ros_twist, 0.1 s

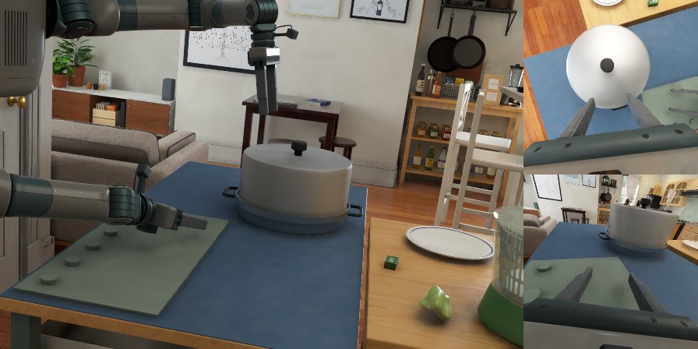R 510 249 42, -5 94 -34, 100 5 0, 86. L 513 561 292, 17 5 -98, 27 -96 0, 75. Base. Camera 1391 -832 535, -51 82 -25, 83 55 10

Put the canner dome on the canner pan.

right_twist: {linear: {x: 0.000, y: 0.000, z: 0.000}, angular: {x: 0.00, y: 0.00, z: 0.00}}
right_gripper: {position: 0.086}
left_twist: {linear: {x: 0.000, y: 0.000, z: 0.000}, angular: {x: 0.00, y: 0.00, z: 0.00}}
left_gripper: {position: 0.075}
cmd_vel: {linear: {x: 0.000, y: 0.000}, angular: {z: 0.00}}
